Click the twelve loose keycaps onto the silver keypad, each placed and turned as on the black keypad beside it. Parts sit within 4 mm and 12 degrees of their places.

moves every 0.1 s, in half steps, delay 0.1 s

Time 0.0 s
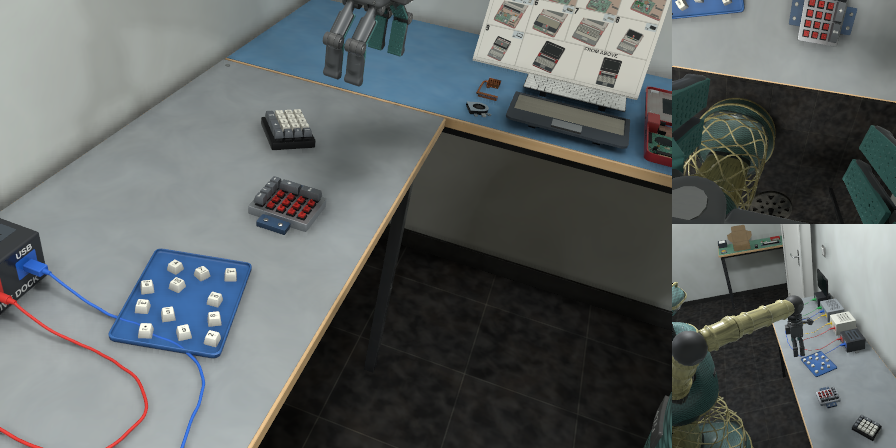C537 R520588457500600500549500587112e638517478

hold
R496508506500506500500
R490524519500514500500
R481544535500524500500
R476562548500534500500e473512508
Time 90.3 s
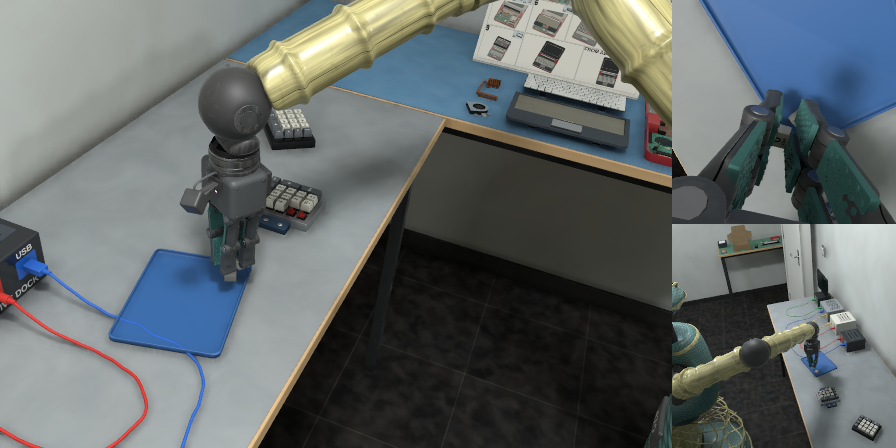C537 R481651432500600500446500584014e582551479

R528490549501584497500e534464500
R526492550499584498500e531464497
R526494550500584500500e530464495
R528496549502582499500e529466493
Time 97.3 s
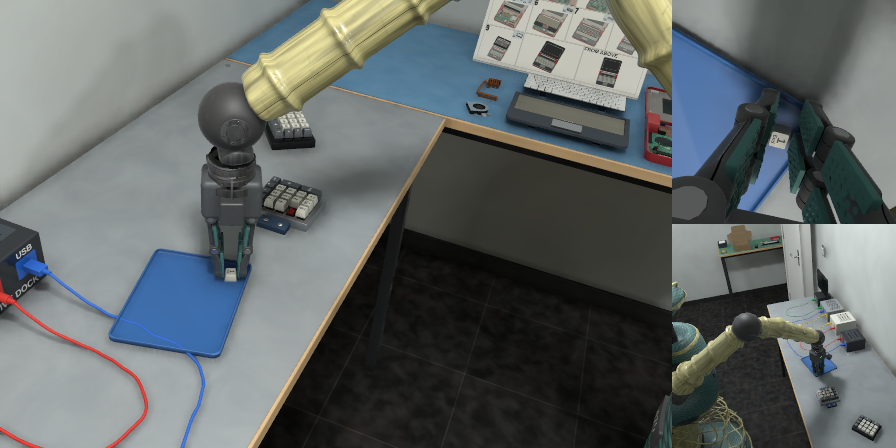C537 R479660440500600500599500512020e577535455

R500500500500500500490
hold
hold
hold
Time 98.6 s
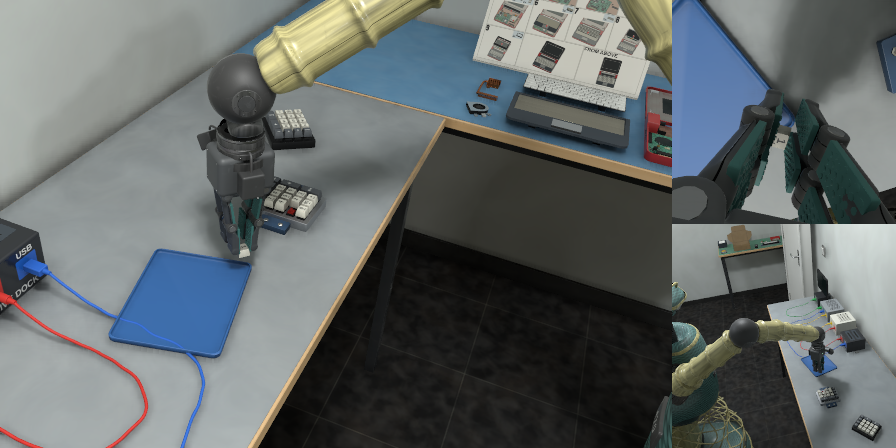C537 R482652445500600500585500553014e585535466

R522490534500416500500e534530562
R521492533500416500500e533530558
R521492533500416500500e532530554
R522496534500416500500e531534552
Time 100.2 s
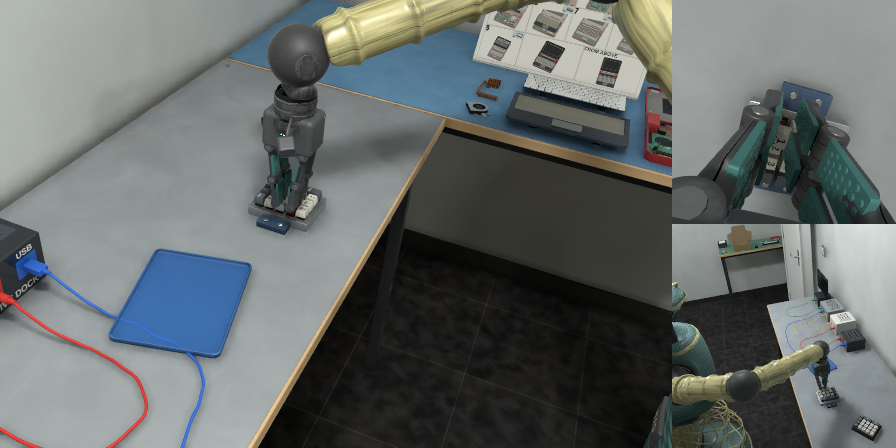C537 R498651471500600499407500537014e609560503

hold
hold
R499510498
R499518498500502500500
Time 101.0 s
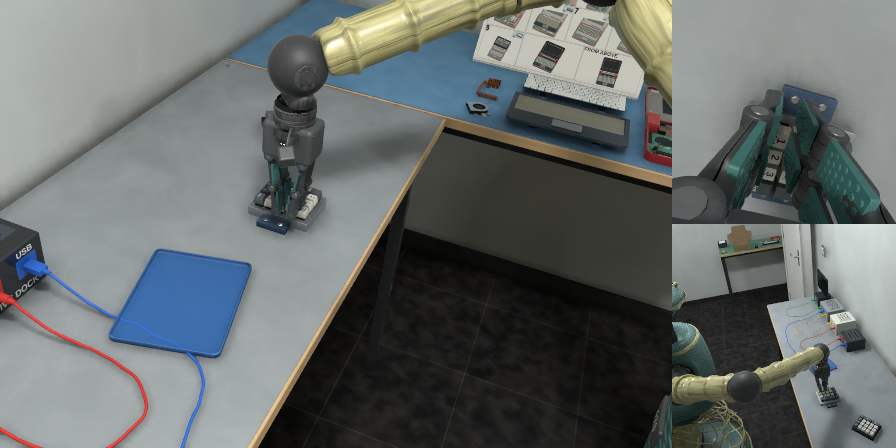C537 R498656471500600500407500538014e608561503

hold
hold
R500500500500500500511
hold
hold
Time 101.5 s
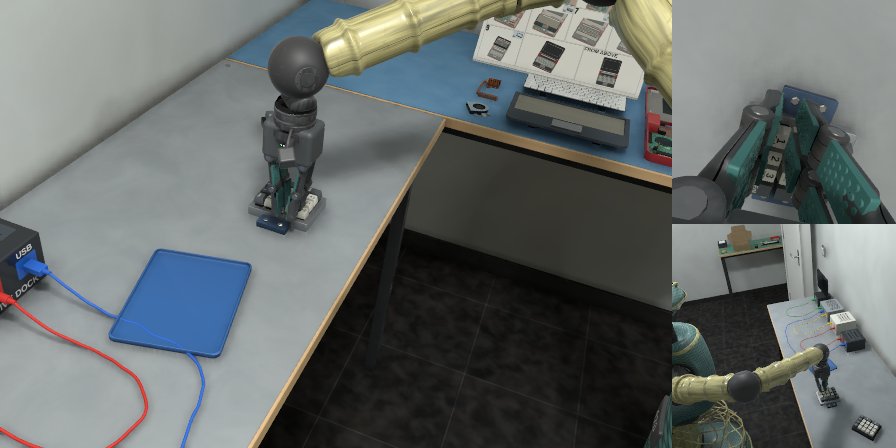C537 R498656471500600500407500538018e608561503

hold
R501496497
R501488497
R509486495
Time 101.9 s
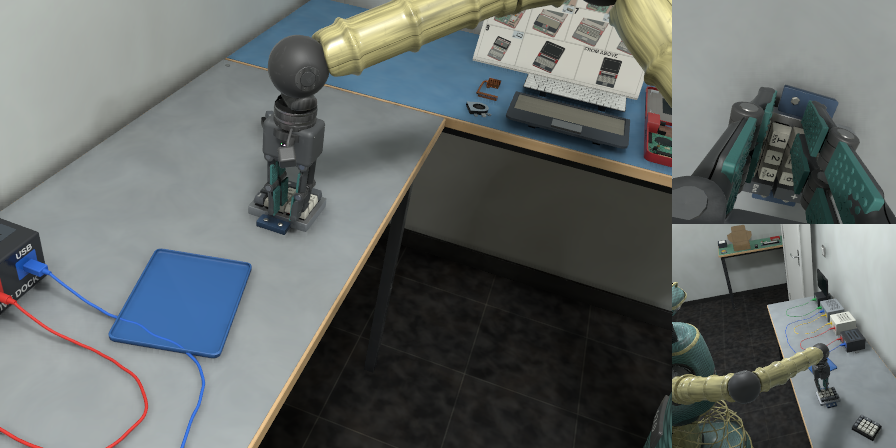C537 R498655471500600500407500538025e608561503

R522492490e517496506
R524502489e516500507
R512510493e506504504
R503524497e497510503
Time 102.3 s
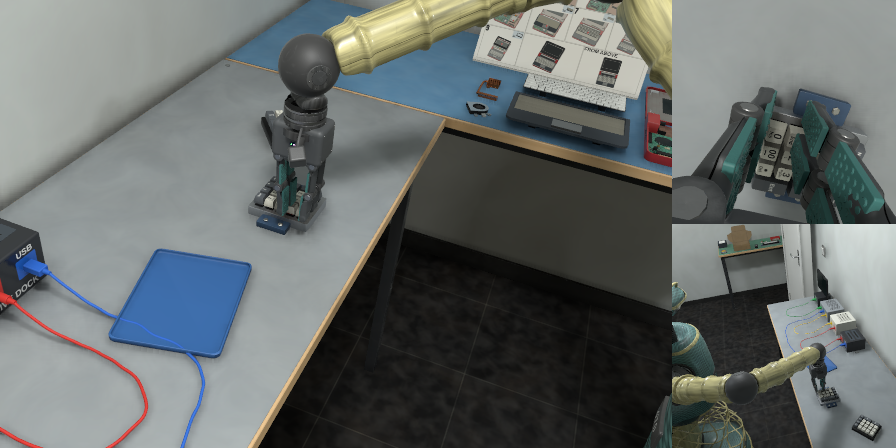C537 R502654470500600500407500538025e611560504

R503538497e493514505
R505538496e493514505
hold
R504536499
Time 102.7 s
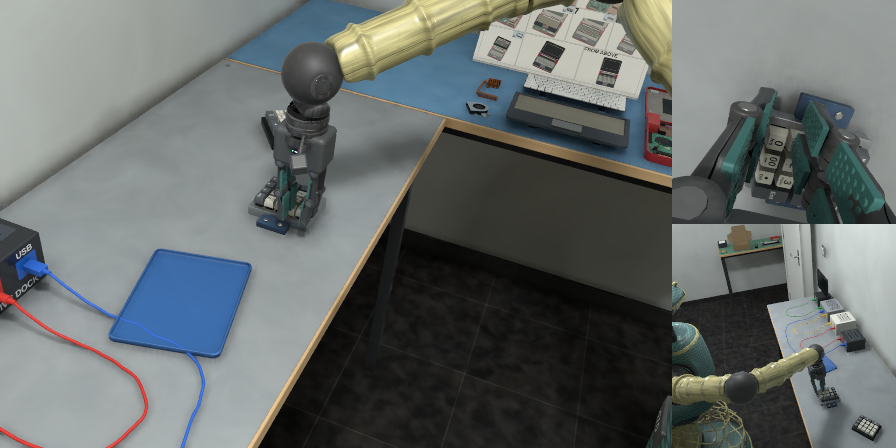C537 R502656469498600502407497538026e611560504

R506536498
hold
R506514498
R502474499
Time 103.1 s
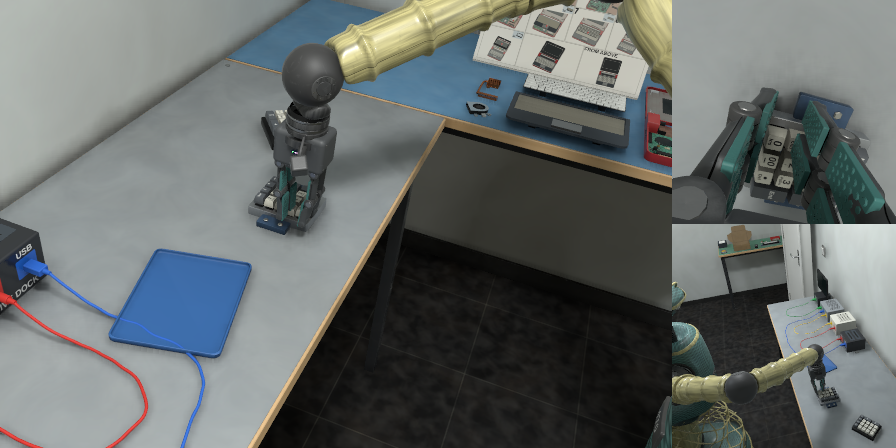C537 R502656469498600502407497537025e611560504

R499456503e508492499
R498464501
hold
hold
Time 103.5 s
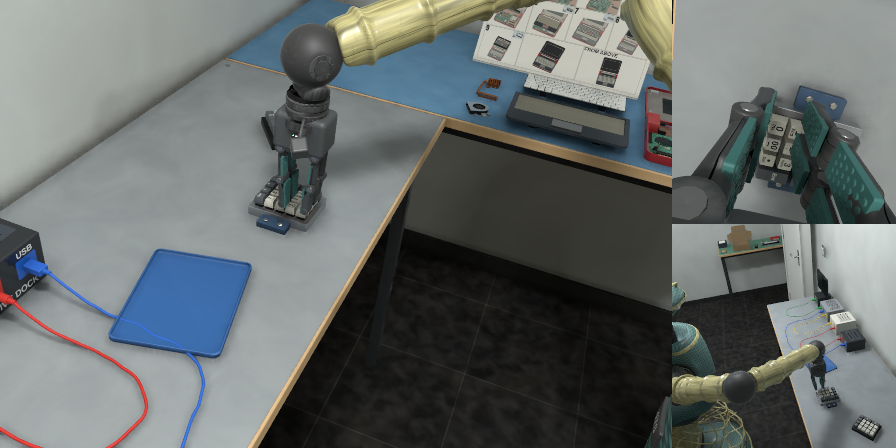C537 R502650469500600500407500538025e612559503

hold
R501482502500500500540
R498466507500500500540
R498452522500500500540
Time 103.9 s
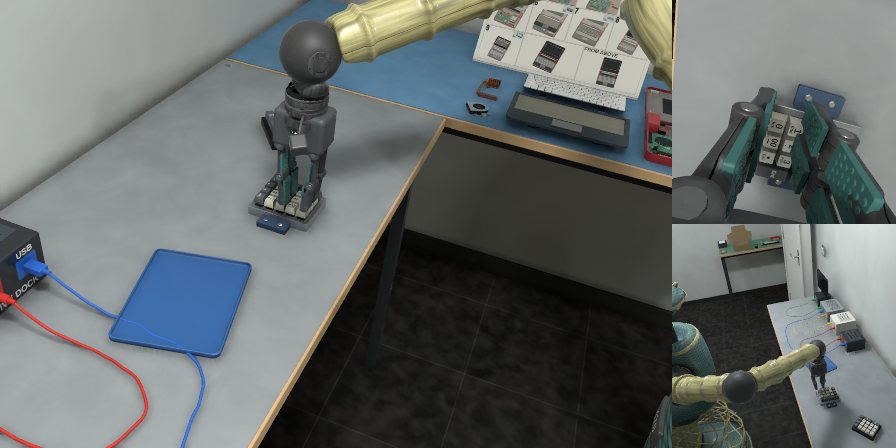C537 R502648470500600500407500538028e613558503

R495446538500500500540e516490502
R492442557500500500540e517496506
R492446567502500499535e515498505
R494460562
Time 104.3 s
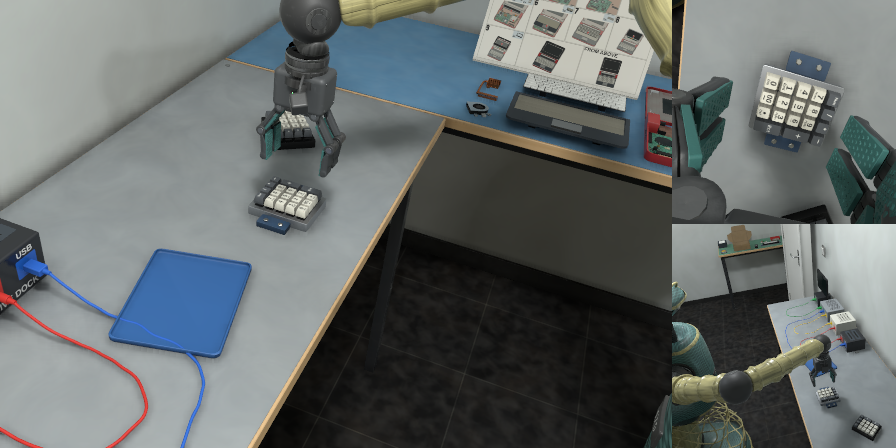C537 R501636480500600499407500538098e616556504

R494474545
R496488523
R498496507
hold
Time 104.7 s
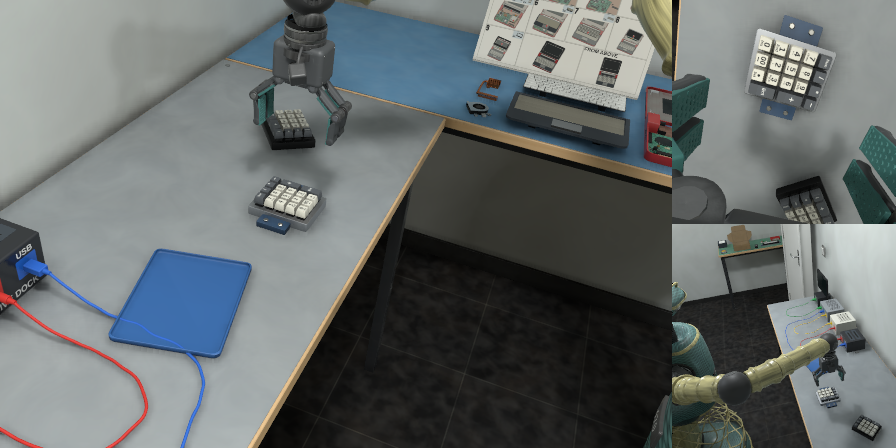C537 R500631488500600500407500537112e617556504

hold
hold
hold
hold
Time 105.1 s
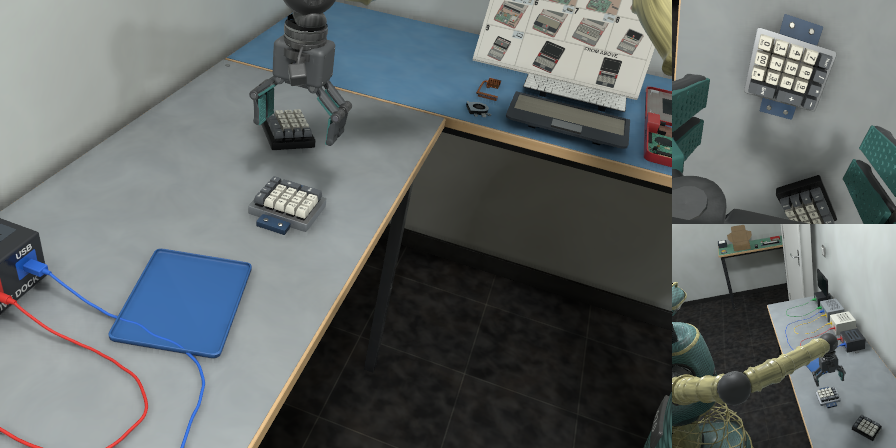C537 R500631488500600500407500538112e617556504

hold
hold
hold
hold
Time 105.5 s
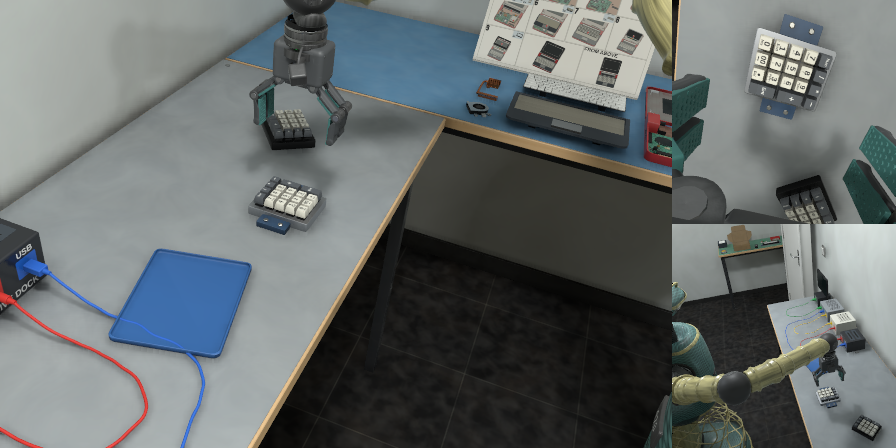C537 R500631488500600500407500538112e617556504

done
